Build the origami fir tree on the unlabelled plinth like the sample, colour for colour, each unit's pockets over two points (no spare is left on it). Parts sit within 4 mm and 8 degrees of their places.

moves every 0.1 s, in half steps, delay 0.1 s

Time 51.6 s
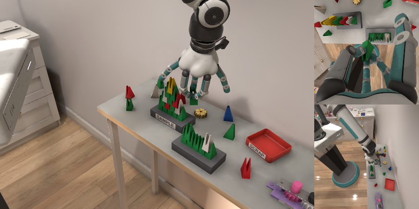C535 R524606411492598520473517405013t500485647i594470643m509512647r492511647l406469643e458473376

R530538467494562521500
R524548471493550517500
R515548478496532511500
R508540486499516504500
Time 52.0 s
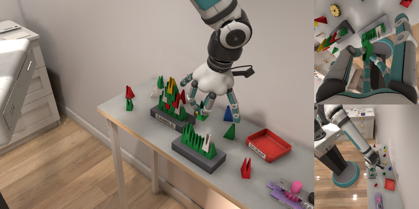C535 R530615405485597521433506426013t500485647i594470643m509512647r492511647l406469643e468482374

R502528494500506500500
R499518497
R499510497
R499506497
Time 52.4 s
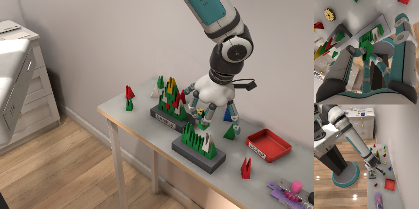C535 R531621404485597521430505429013t500485647i594470643m509512647r492511647l406469643e472487374

R499502497
hold
hold
R496508499501504498500
R496520500500508496500
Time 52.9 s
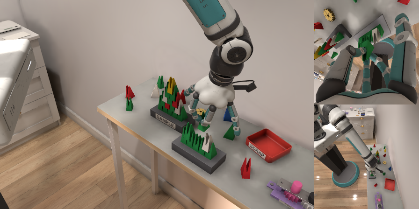C535 R531622404485597521430505429013t500485647i594470643m509512647r492511647l406469643e473487374

R496528500499508493500
R496532500499508493500
R496534499
R498532499
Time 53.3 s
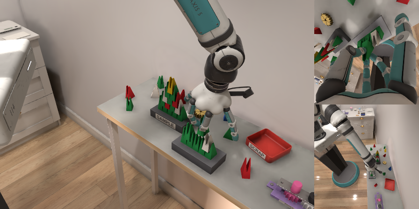C535 R531628404490597521426507433013t500485647i594470643m509512647r492511647l406469643e474489375

R499530497
R499528497
R499526497
R499520497
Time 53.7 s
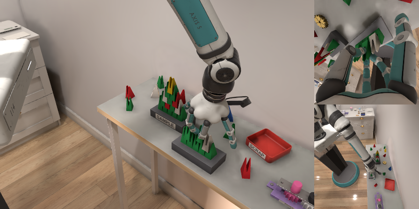C535 R531636404491597521425507434013t500485647i594470643m509512647r492511647l406469643e477494375

R499514497
R499508497
R498504499
hold
